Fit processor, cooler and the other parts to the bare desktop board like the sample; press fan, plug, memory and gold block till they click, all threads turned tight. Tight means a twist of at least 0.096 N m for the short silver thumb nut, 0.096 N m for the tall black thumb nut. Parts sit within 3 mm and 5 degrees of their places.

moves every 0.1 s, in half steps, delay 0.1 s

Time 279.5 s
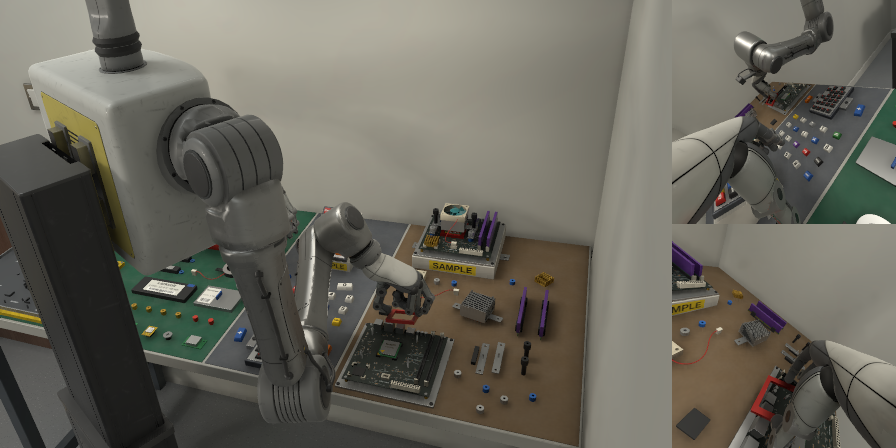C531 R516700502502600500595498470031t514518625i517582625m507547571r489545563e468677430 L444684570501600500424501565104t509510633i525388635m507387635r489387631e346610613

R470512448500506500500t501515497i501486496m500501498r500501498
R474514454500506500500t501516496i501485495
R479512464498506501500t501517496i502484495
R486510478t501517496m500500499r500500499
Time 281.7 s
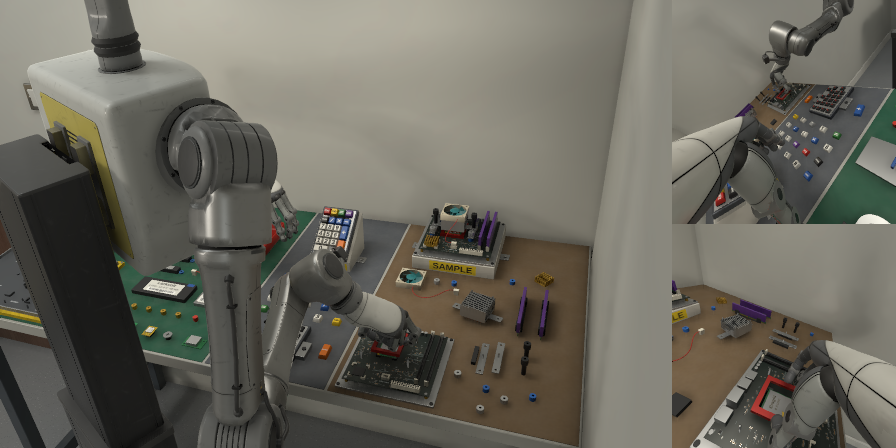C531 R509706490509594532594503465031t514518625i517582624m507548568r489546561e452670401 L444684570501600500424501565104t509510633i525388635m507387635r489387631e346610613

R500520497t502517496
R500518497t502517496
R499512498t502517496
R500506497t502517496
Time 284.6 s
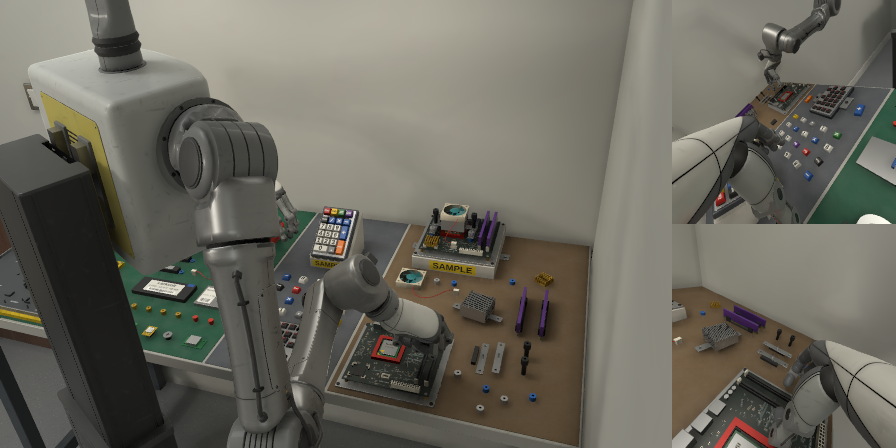C531 R527703479505596527597501476018t516526622i518573624m507547580r489543572e467664390 L444684570501600500424501565104t509510633i525388635m507387635r489387631e346610613

R596510438488484497500t501505500e567450453
R581524448490486497500t500504499i500496499r500500499e551460465
R557532463493490498500t500501500i500499500r500501500e532474479
R537534476496494498500t500501500r500501500
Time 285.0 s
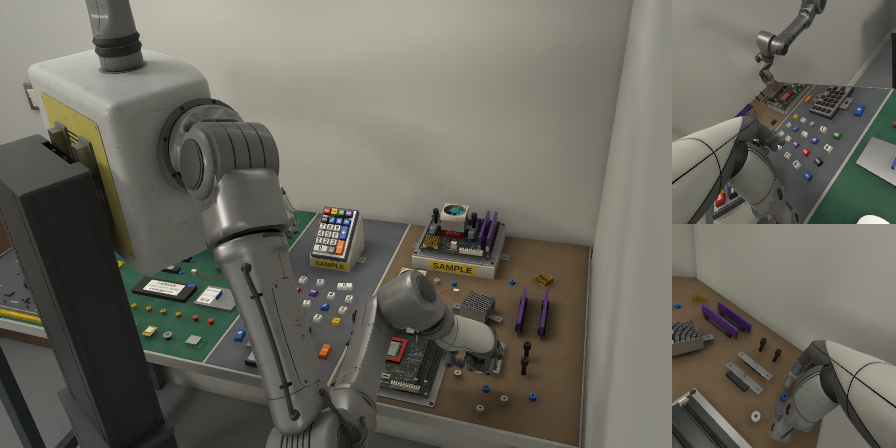C531 R547705466503598519599499488010t517532622i518569624m507547580r489543571e481654380 L444684569501600500424500565104t509510633i525388635m507387635r489387631e346611613

R516526488i500501500r500500501
R504516495i500501500r500499500
R497508500
R497504500
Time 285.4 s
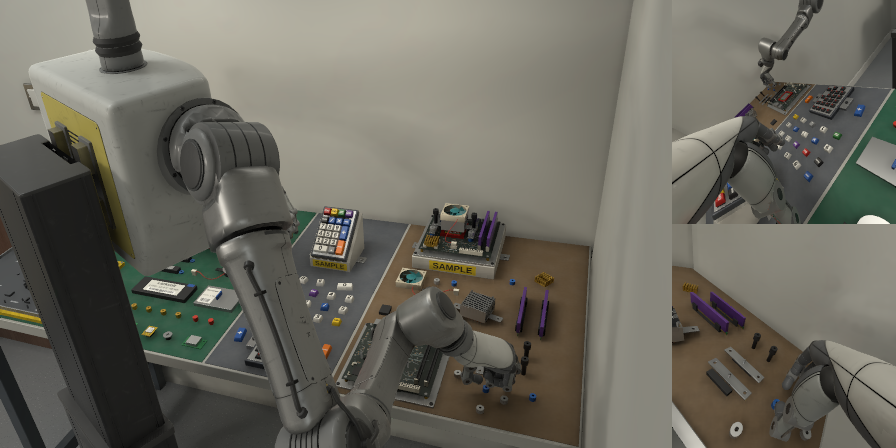C531 R552711463503598517600498491010t517532622i518569624m507547580r489544572e483653379 L444684570500600500424500565104t509510633i525388635m507387635r489387631e346610613

hold
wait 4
R497498500
hold
R497500500
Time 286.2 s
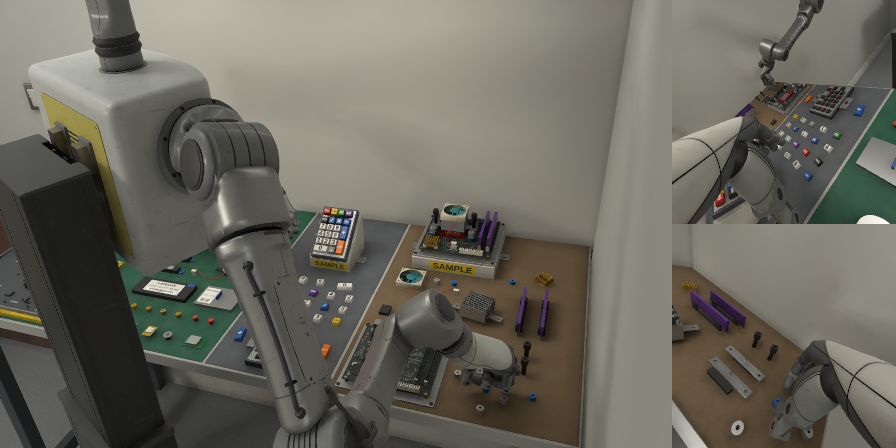C531 R552712463504598517600498491010t517532622i518569624m507547580r489543571e483653379 L444684570500600500424500565104t509510633i525388635m507387635r489387631e346610613

hold
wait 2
Re472522516
Re441544535
R497498500e424554548
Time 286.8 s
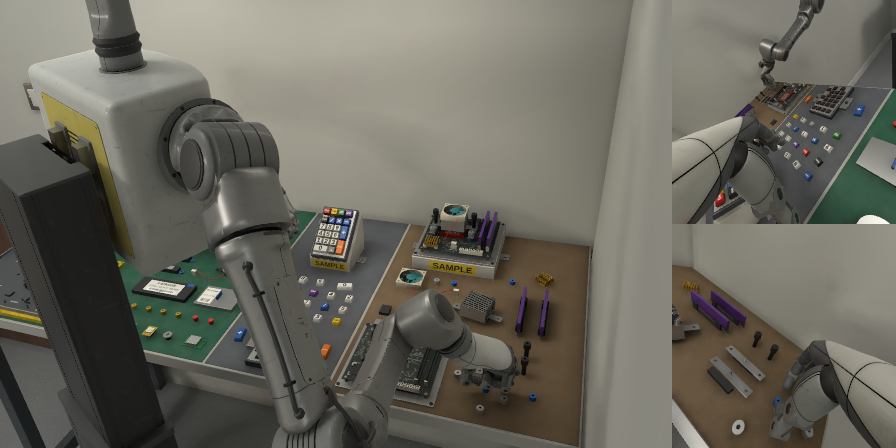C531 R552712463504598517600498491010t517532622i518569624m507547580r489543571e481655380 L444684569500600500424500565104t509510633i525388635m507387635r489387631e346610613

R497498500499500498500e425552557
Re427548563
Re432544569
Re434540575
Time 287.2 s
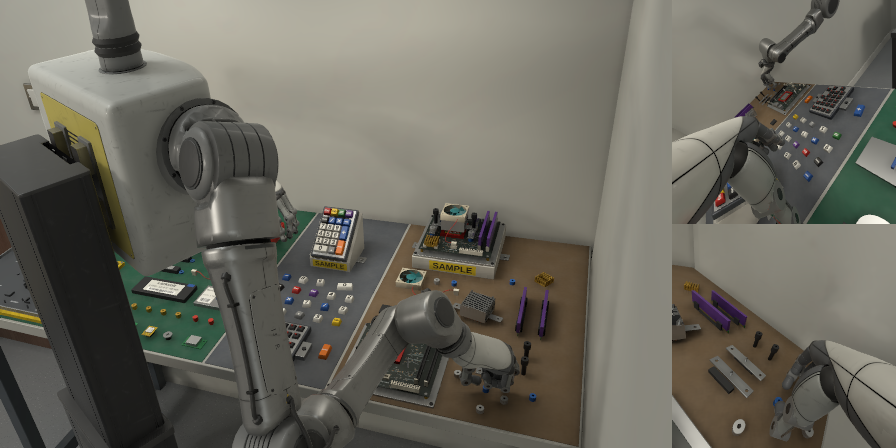C531 R552712464504598517600498491010t517532622i518569624m507547580r489543571e466665391 L444684570500600500424500565104t509510633i525388635m507387635r489387631e346611613

Re445532570
hold
hold
hold
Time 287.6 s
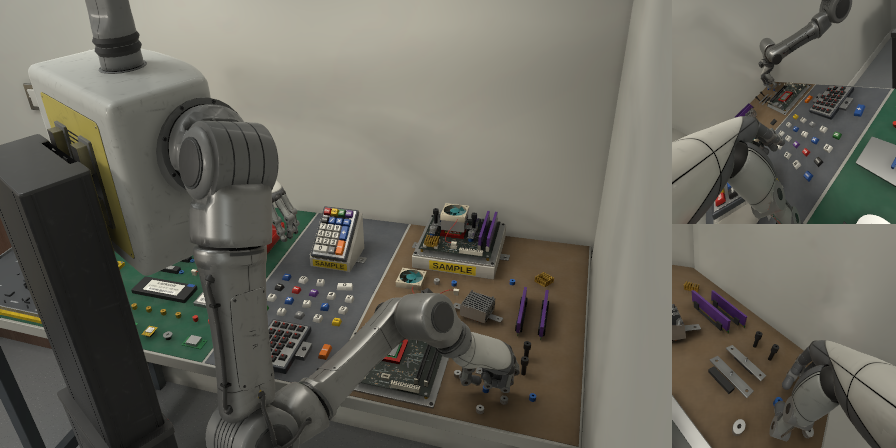C531 R552712464504598517600498491010t517532622i518569624m507547580r489543571e455671403 L444684570501600500424501565104t509510633i525388635m507387635r489387631e346610613

R499508496
R499514496
R499518496
R499518498
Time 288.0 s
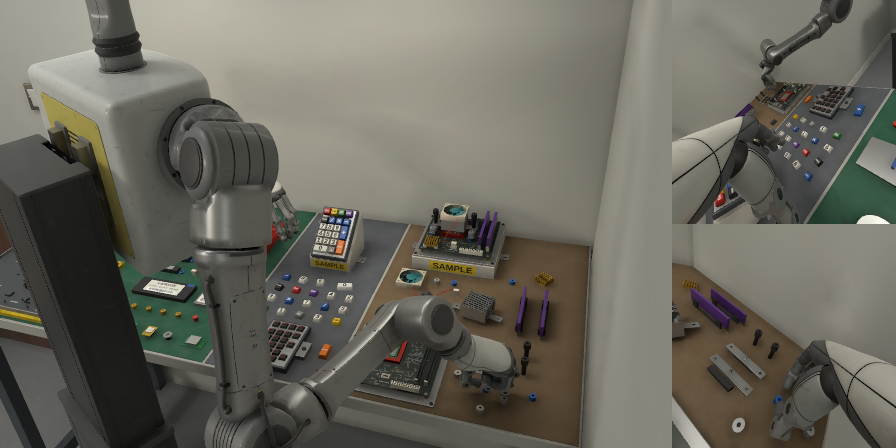C531 R552713463504598517600498491010t517532622i518569624m507547580r489543571e455671403 L444684570500600500424500565104t509510633i525388635m507387635r489387631e346610613

R499516498
R499510498t500502500i500498500
Rt501505500i501495500
hold
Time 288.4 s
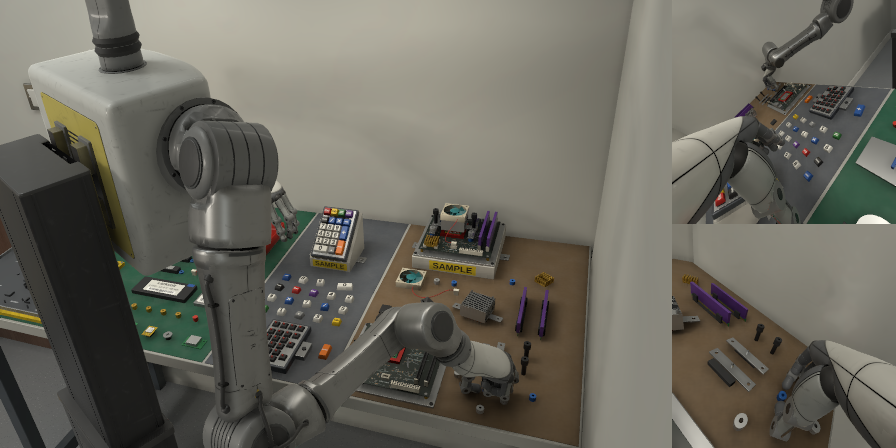C531 R552716463504598517600498491009t517533622i518569624m507547580r489543571e454671403 L444684570501600500424500565104t509510633i525388635m507387635r489387631e346610613

Rt501505500i501495500
Rt501505500i500495500
Rt501505500i500495500
R499502498501500502500t500501499i500498499
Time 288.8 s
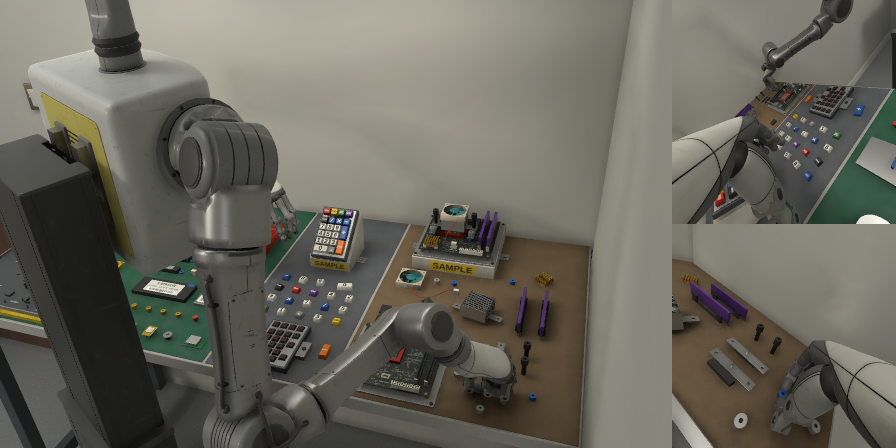C531 R552716463504598517600497491001t518538622i519564624m507547580r489543571e454671403 L444684570500600500424500565104t509510633i525388635m507387635r489387631e346610613

Rt500503498i501496497m500500498r500501498
R496500498t500506497i501493496m500500496r500500497
R491486504t500506498r500500497
R481468511t500506498i501495498m500500497r500500497
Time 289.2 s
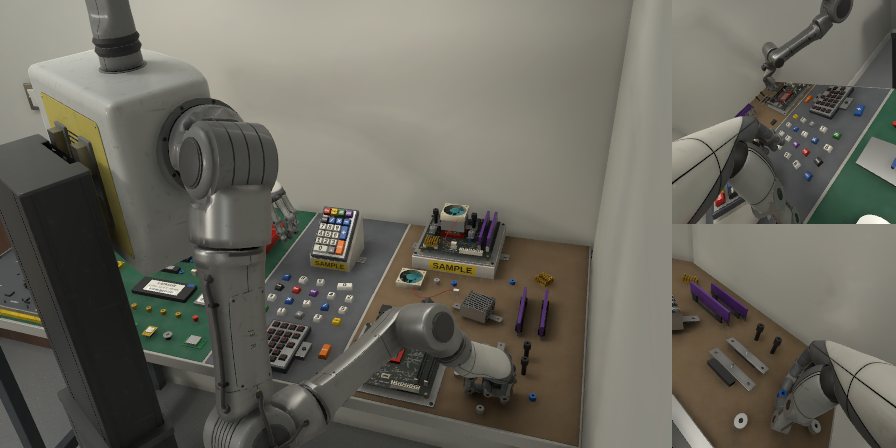C531 R551716463503598517600498491000t518539622i519562623m507548577r489543569e454671403 L444684570500600500424500565104t509510633i525388635m507387635r489387631e346611613

R463450527t500506498m500500497r500500497
R442438542t500506498m500500497r500500497e476506522
R422436559t500505499m500500497r500501497e482504513
R409442569t500506499m500500497r500501497e494502505
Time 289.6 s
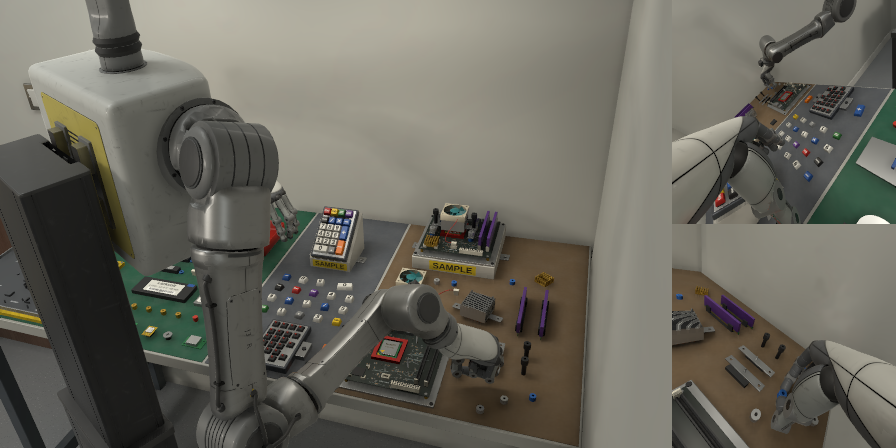C531 R545708469504598517600498491000t518539622i519562623m507548574r489543566e451672406 L444684570500600500424500565104t509510633i525388635m507387635r489387631e346610613

R399462576t500506498m500500497r500501497e493504510
R394482579t500506498i500494498m500500497r500501497e495504514
R399498576t500506498m500501497e507504512
R409508569e506504515
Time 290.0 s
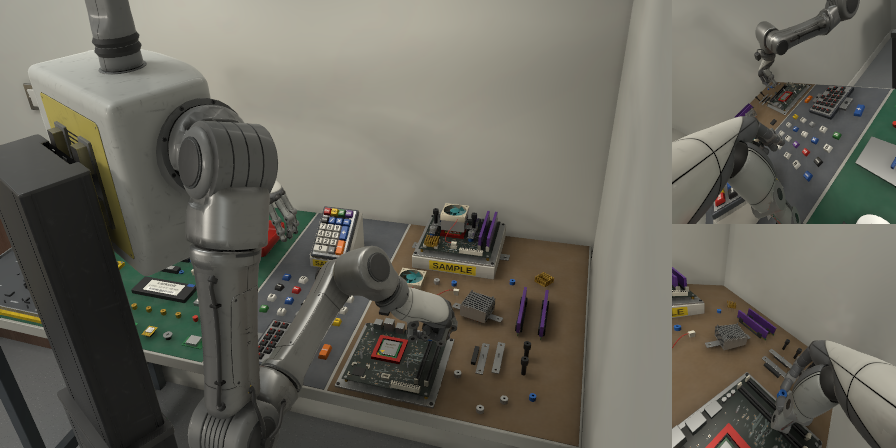C531 R525699484504598517599497490000t518539622i519562623m507548570r489545562e448672408 L444684570500600500424500565104t509510633i525388635m507387635r489387631e346611613

R419514562t500506498i501494497r500501499e509506519
R425518557e511508522
R435516547e519508519
R450514536e521506515
